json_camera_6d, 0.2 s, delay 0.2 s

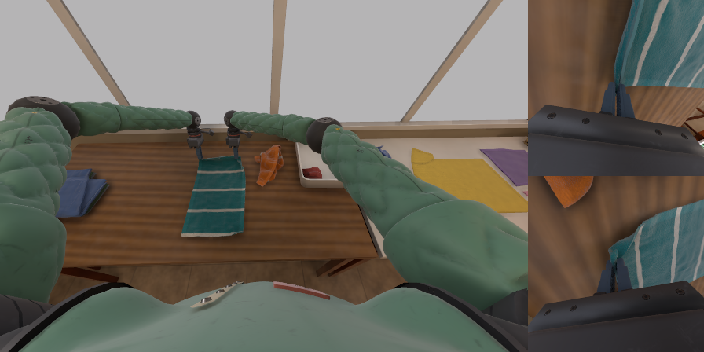R -157 -112 1004, 1 84 54, 2 54 -84, 6. L -363 -109 1001, 1 84 54, 2 54 -84, 5. Base. Head 0 52. Camera 794, 0 -61 -80
{"right": {"position": [-0.157, -0.112, 1.004], "rotation": [1.000, -0.016, 0.015, 0.021, 0.543, -0.840], "gripper": 0.006}, "left": {"position": [-0.363, -0.109, 1.001], "rotation": [1.000, -0.019, 0.015, 0.023, 0.541, -0.840], "gripper": 0.005}, "base": [0.000, 0.000, 0.000], "head": [0.000, 0.908]}

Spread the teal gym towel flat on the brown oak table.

{"right": {"position": [-0.158, -0.118, 1.049], "rotation": [1.000, -0.017, 0.015, 0.022, 0.606, -0.795], "gripper": 0.005}, "left": {"position": [-0.365, -0.115, 1.045], "rotation": [1.000, -0.017, 0.017, 0.024, 0.603, -0.798], "gripper": 0.007}, "base": [0.000, 0.000, 0.000], "head": [0.002, 0.907]}
